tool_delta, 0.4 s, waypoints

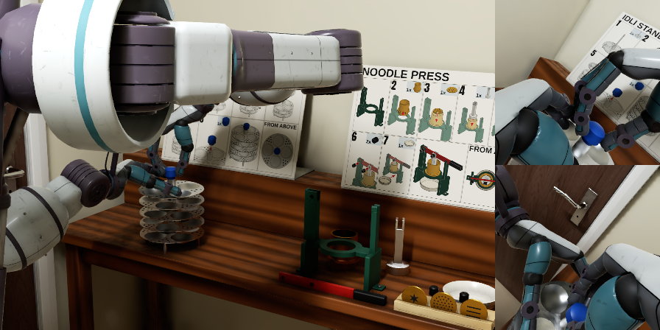R -182 430 1695, 1 100 -1, -96 1 30, 21, tips 21 38 153, 34 78 154, 8 81 155. L -195 469 1685, 85 38 37, 37 7 -93, 92, tips 27 -3 156, 33 -115 156, 9 -116 155. Base. Camera 625, 0 24 97, 100 -1 0

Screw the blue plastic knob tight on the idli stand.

R499501501498500556485t503525492i499491497m500486494 L497498501501499501505t494503499i501497500m500499500 B500500500
